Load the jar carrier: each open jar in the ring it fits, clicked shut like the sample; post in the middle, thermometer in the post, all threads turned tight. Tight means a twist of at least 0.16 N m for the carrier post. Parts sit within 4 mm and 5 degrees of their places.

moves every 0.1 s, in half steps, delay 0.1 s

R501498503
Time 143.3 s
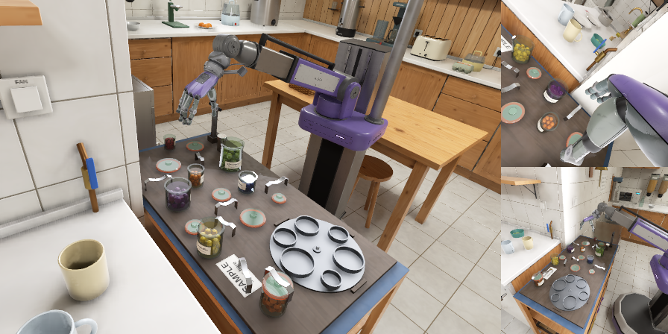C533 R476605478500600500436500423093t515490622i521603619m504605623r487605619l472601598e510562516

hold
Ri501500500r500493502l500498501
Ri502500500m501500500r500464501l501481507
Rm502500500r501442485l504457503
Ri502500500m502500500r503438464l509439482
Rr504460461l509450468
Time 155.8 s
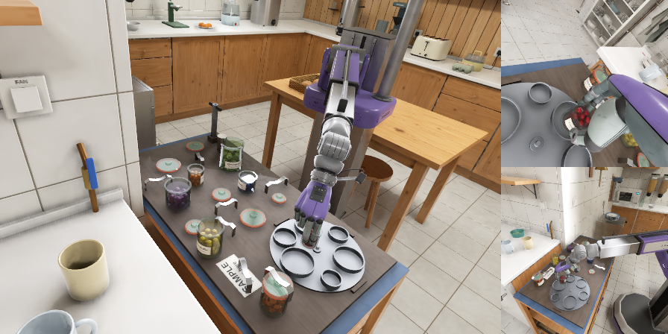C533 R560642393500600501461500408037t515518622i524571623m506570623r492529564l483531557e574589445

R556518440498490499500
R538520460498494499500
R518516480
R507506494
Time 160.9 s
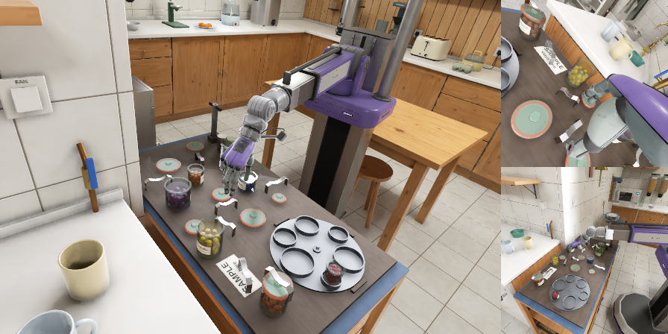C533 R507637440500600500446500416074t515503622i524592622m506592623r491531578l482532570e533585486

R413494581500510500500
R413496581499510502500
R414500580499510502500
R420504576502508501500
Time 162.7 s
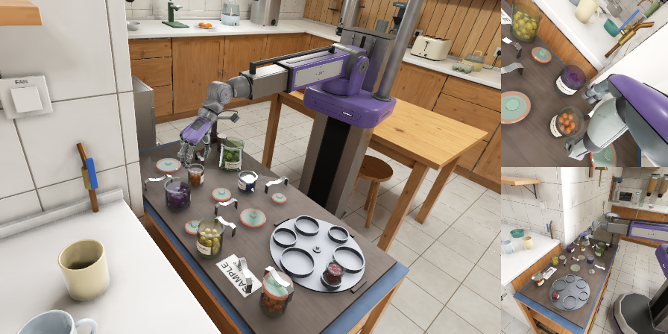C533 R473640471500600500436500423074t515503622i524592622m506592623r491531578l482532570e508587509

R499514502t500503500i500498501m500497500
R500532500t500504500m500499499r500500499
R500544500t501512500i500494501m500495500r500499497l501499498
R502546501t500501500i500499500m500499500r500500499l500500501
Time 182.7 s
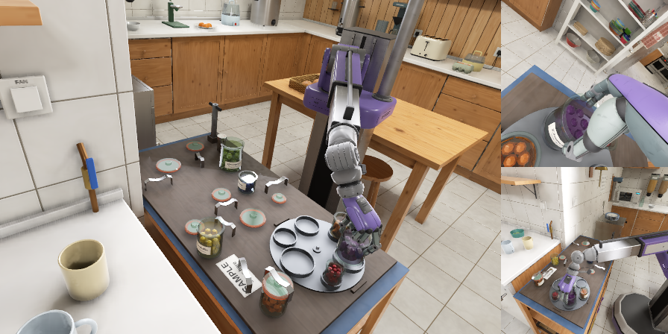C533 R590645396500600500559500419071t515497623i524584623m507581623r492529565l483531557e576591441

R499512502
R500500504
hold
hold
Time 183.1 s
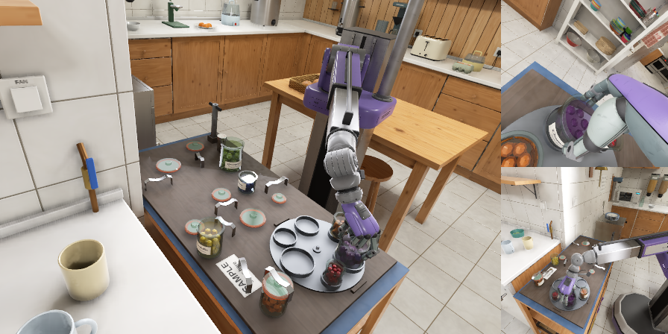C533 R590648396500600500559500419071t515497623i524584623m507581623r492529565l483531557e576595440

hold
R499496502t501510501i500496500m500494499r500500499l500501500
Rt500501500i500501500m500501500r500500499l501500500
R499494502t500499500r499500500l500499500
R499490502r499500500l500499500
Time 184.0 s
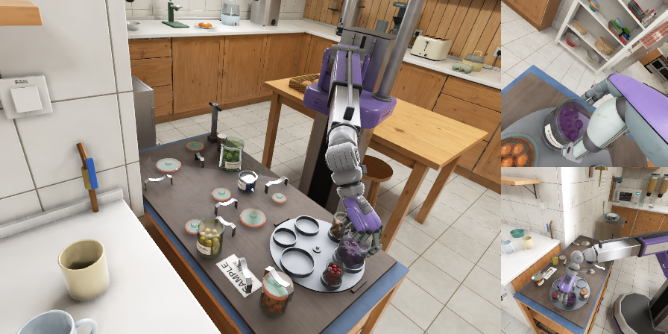C533 R589643395500600500558500419077t515494623i523587623m507585623r492529565l483530556e576591440

R423452505500528500500t500497499i501513497m500512499l500501507
R405472506500534500500t500496500i500509498m500512500r499502510l500500508
R395486505500536500500t500498500m500509501l500501510
R393490504500538500500t500498500r499501507l500501505
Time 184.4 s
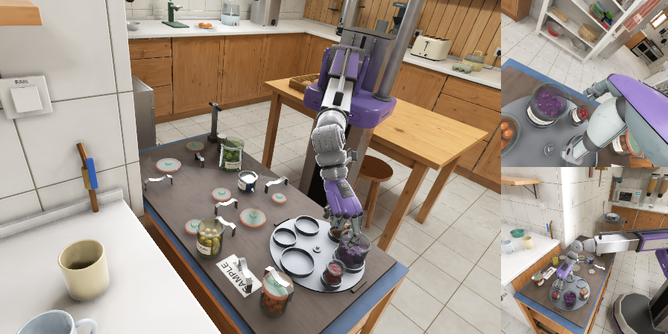C533 R572634396501600500540500408092t515491622i524599620m507598623r492530572l483531563e567583444

R395490505499538502500m500502500r500501503l500502504
R393492504501538503500r500501502l500501502
R393492504499538502500l500501502
R393492504499538502500l500500502
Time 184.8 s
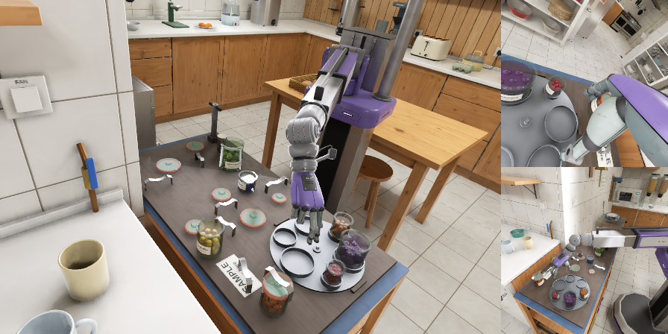C533 R550633396501600500514500401093t515490622i524600620m507601623r492531577l482532568e554582447

R394490507499538502500t500501500
R395490505500538500500t500502500l500500502
R395492505499538502500t500503500
R395492505499538502500t500503500
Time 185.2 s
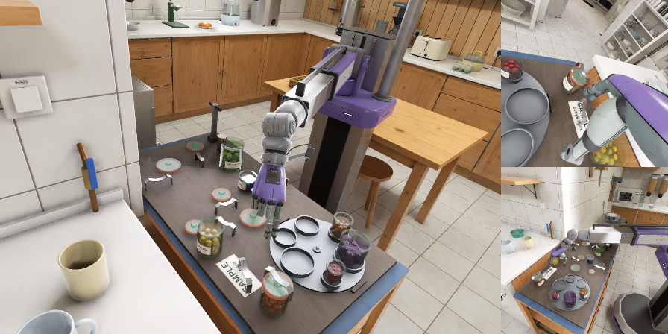C533 R528632397501600500486500401093t515491622i524600620m507601623r492532578l482532570e541581448

R395494505499538502500
R395496505501538503500
R397500504501536503500
R408506505499532502500
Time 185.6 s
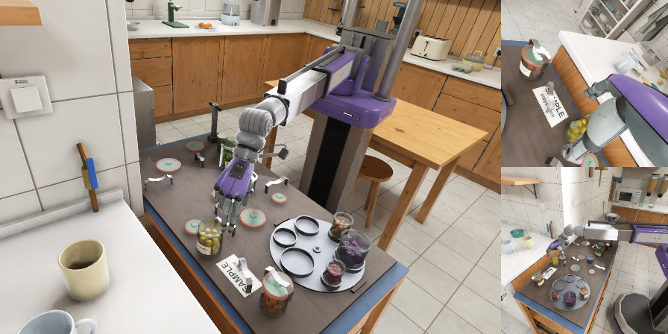C533 R506631398501600500460500408092t515494622i524600620m507601623r492532578l482532570e528580447

R432516505499524502500
R459520503499516502500
R482512501
hold
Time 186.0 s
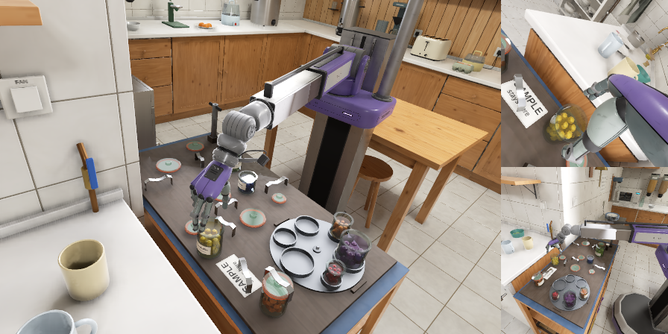C533 R493635398500600500446500416092t515494622i524600620m507601623r492532578l482532570e519583445

hold
hold
hold
R500514504t500501500i500499501m500499500
R500532504t500504500i500497501m500496500
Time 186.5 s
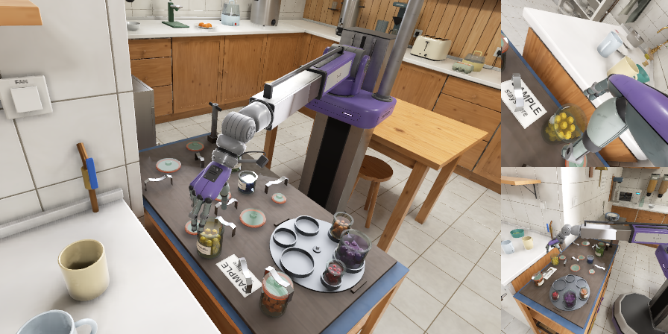C533 R493635398500600500446500416092t515494622i524600620m507601623r492532578l482532570e518583445

R498544504t500505501m500497500r500499499
R499546502t500500499i500499500m500499500r500499500
R499538502t500499500
R501528503t500508500i500496501m500495500r500499498l500500499
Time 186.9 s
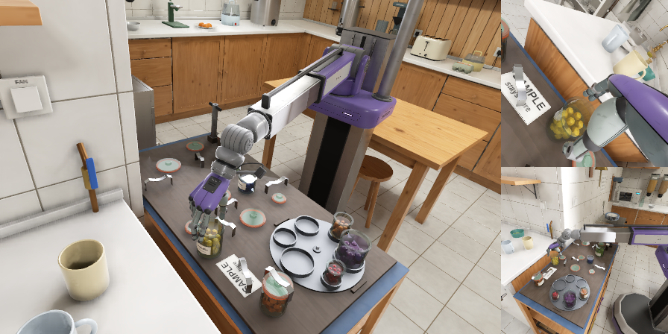C533 R493645398500600500446500416086t515497622i523597621m507598623r492531578l482532570e518590445

R501512503500500500500t500501500i500499500m500499500r500500499l500501501
Rt500506500i500497500m500497500l501500500
Rt500497500i500502500m500502500l500500501
Rt500497500l500500501
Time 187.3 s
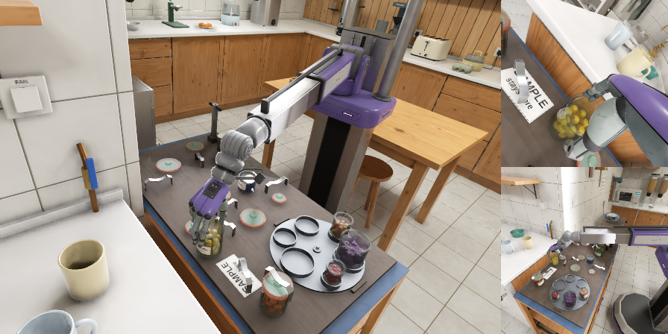C533 R493647398500600500446500416080t515501622i523595622m507596623r492531578l482532570e518594445

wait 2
Rt500502500i500498501m500497500
Ri500496501m500496500
Rt500503500i500495501m500496500
Rt500503500i500495501m500496500
Rt500503500i500496501m500495500
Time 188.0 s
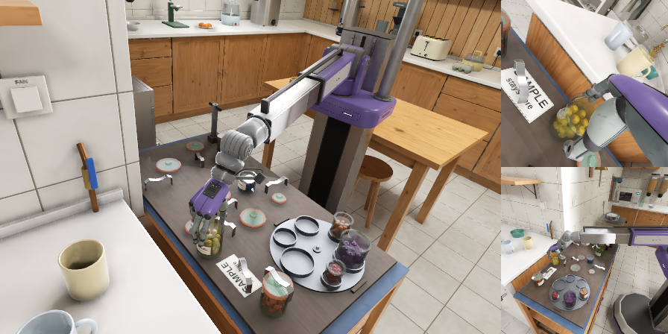C533 R493647398500600500446500416078t515500622i523593622m506594623r492531578l482532570e518594445

Rt500503500
Rt500503500m500495500
Rt500503500i500501500m500495500
Rt500503500m500495500
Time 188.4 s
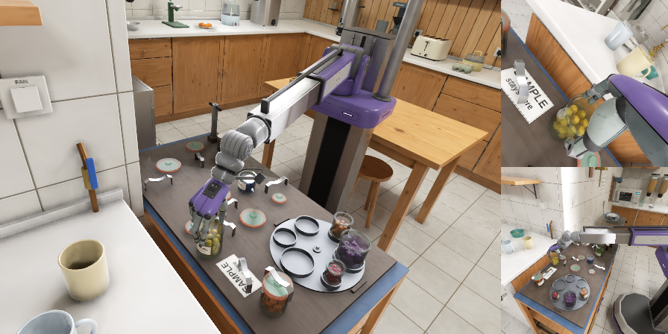C533 R493647398500600500446500416072t515503622i524592622m506588623r492531578l482532570e518594445

Rt500504500m500495500
Rm500499500
Rt500504500
Ri500498501m500497500
Rt501512499i500493501m500492499r500499497l501500498
Rt501520498i499488502m500487498r500499496l502499496
Rt501522497i499488501m500487497r500499496
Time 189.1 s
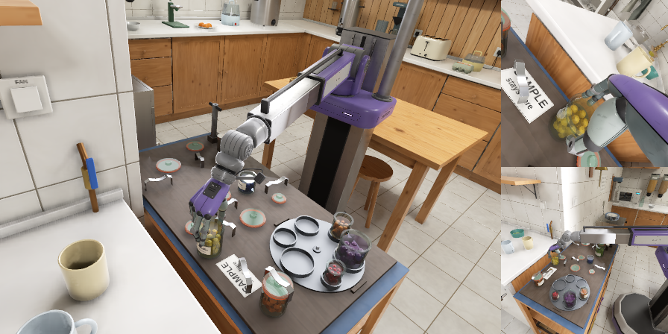C533 R493647398500600500446500416065t515508622i524591622m506585623r492531577l482532569e518594445

Rt501524496i499488501m500485497r500499496l502500496
Ri499489501r500499496l502500496
Rt501525496i499492501r500499496
Rr500499496l501499496
R498488504i499491501r500499496l500499496
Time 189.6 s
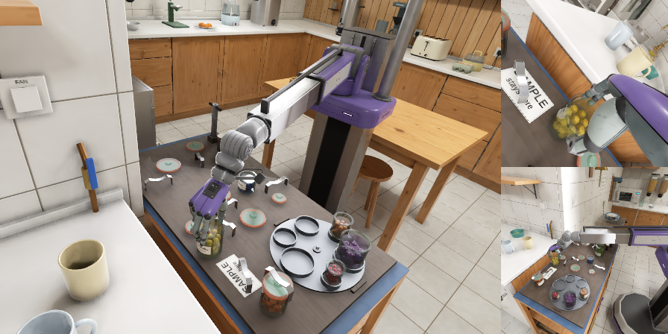C533 R493647398500600500446500416063t515508622i524589623m506583623r492530572l484531563e518594445

R498470504
R503444503500500500500t502525496m499487498r500499496l500500497
R510418507r500499496
R536416516
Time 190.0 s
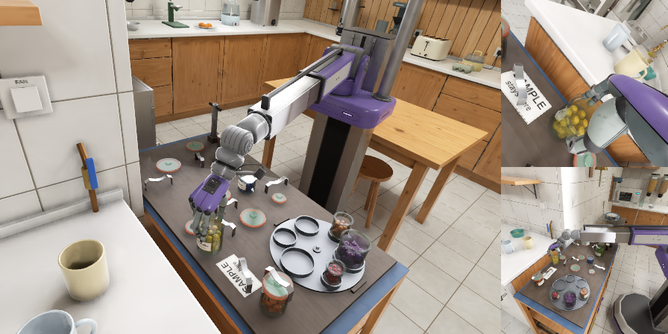C533 R493642398500600500446500416064t515507622i524589623m506583623r492528568l483530559e519589445

R572434530500496500500
R598464540r500501498l501501499
R607484546500494500500
R608496547500494500500
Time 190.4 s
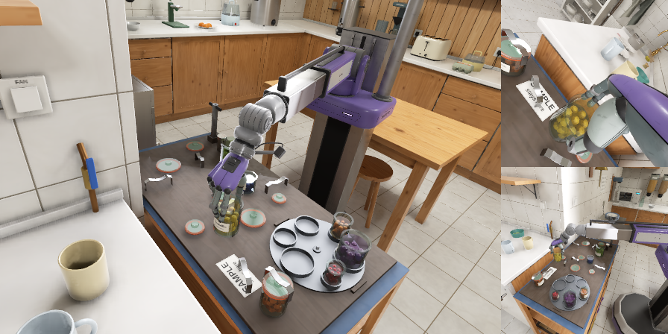C533 R506630403500600500448500415064t515507622i523589623m505583623r492528566l483530557e530579451

R610502547501494498500t501525496m501488498r499501497
R608504547501494498500
R608506547
R608508547501496498500
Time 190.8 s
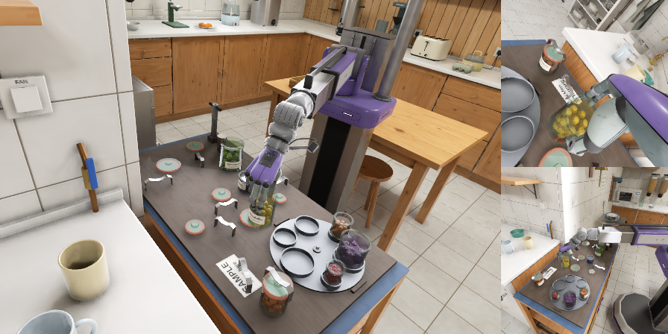C533 R529630412500600500451500413064t515507622i523589623m506583623r492529564l483531556e550579461

R609510545501494498500
R606512543500494500500
R601516543500494500500
R584522538
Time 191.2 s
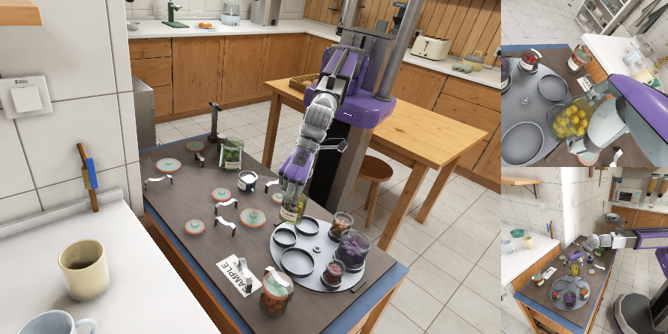C533 R551633421499600500454500411064t515507622i524589623m506583623r492529564l483531556e569581472

R558524526501496498500
R531518514
hold
hold
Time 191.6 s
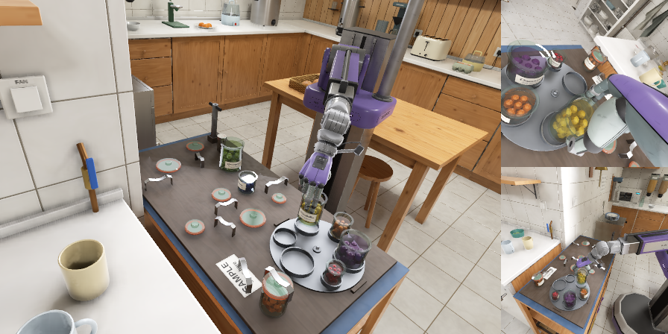C533 R564638427499600500456500410064t515507622i524589623m507583623r492529564l483531556e580585478

hold
R499512502
R499528502
R499530502
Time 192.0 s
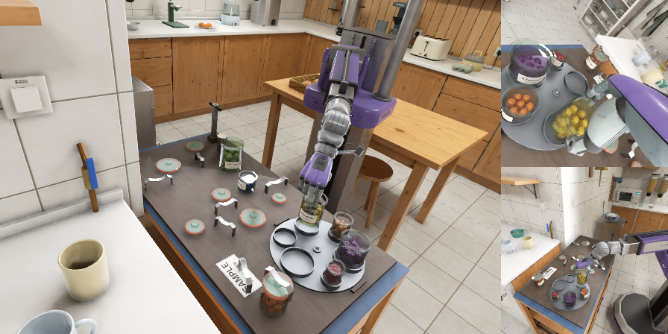C533 R565640427500600500457500410064t515507622i524589623m507583623r492529564l483531556e580587478

R498524504
R500512504
hold
hold
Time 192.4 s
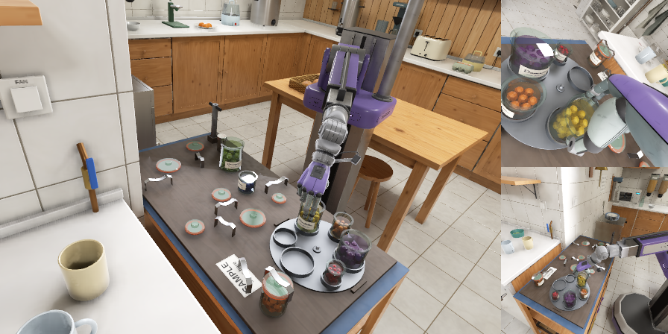C533 R565646427500600500457500410064t515507622i524589623m507583623r492529564l483531556e580591478

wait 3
R499498502
hold
hold
R499498502t501519498i500494501m500491499r500500499l500500501
Rt500506500i500498501m500497500l500500501
Rt500499500i500501500m500501500r499500500l501500500
Rr499500500l501500500
Ri500501500m500501500r500500499
Rt500499500m500501500r500500499
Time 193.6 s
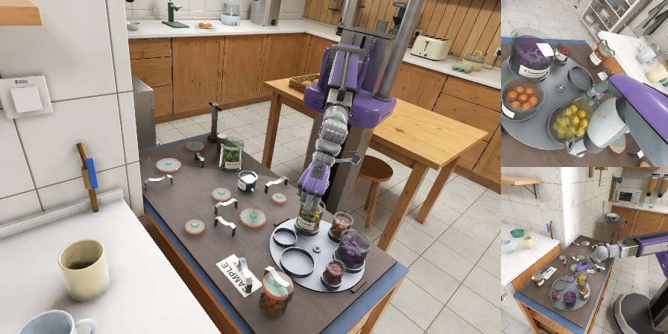C533 R565646427500600500457500410068t515505622i524591623m507585623r492529564l483531556e580591477

Rt500497500i500503500m500503500
R499494502t500493499i499507498m500508499r500500503l500500502
R499478502t500493499i499511497m500512499l500500508
R498460505i500507498m500509500r500501509l500499509
R484444517t500499500i500502499l499501507
R466440533500498500500i500498500l500500504
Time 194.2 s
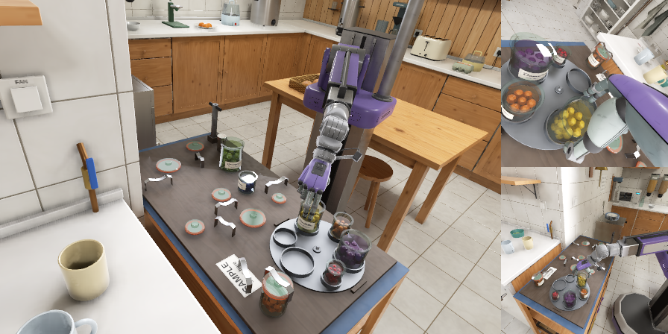C533 R565642427500600500457500410085t515498622i523601620m507596623r492529569l483531561e580588478

R443460553500496500500i500497501r499501503l500501502
R426488567500494500500r499502504l500501506
R419502573500494500500i500498501r500501503
R418504575500494500500r500501503
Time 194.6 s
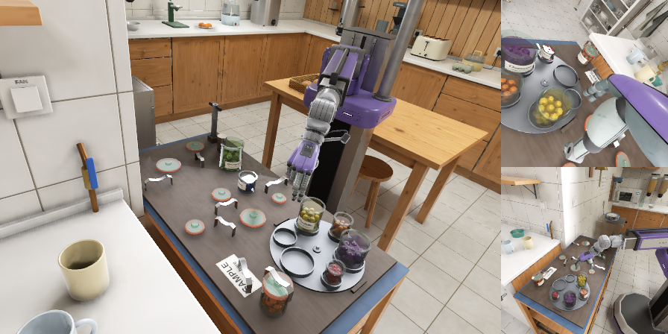C533 R554634437500600500459500409084t515498622i523598621m507597623r491530575l482531566e571582487

R418506575500494500500
R418506575500494500500
R419506573500494500500
R418508575502496501500
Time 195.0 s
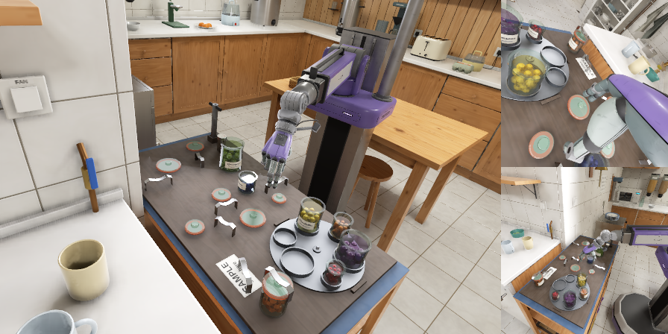C533 R537635452500600500463500407084t515498622i523597621m507597623r491532579l482532570e557583501

R424512571502496501500
R433516562502496501500
R452524544500496500500
R474528523
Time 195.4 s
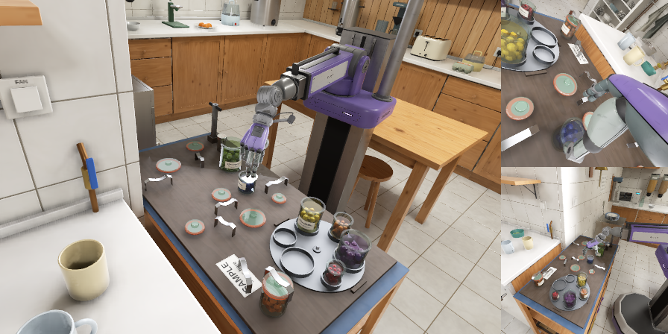C533 R521638466500600500467500406084t515498622i523597621m507597623r491532579l482532570e543585512

R491520511
hold
hold
hold
